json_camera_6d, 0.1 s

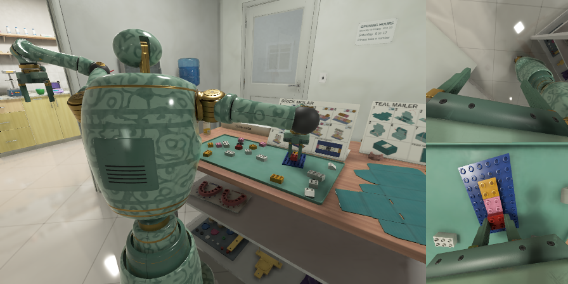R 399 67 983, 3 94 34, 88 14 -46, 30. L -811 -199 939, 2 94 34, 100 0 -7, 110. Base. Camera 453, -2 -94 -34
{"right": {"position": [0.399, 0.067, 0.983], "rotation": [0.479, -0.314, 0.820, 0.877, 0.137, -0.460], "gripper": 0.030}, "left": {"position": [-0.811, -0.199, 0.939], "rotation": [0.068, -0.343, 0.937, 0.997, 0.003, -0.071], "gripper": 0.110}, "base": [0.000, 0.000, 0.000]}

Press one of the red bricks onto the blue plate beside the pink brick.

{"right": {"position": [0.400, 0.073, 0.987], "rotation": [0.479, -0.315, 0.819, 0.877, 0.137, -0.460], "gripper": 0.020}, "left": {"position": [-0.811, -0.199, 0.939], "rotation": [0.068, -0.343, 0.937, 0.997, 0.003, -0.071], "gripper": 0.110}, "base": [0.000, 0.000, 0.000]}
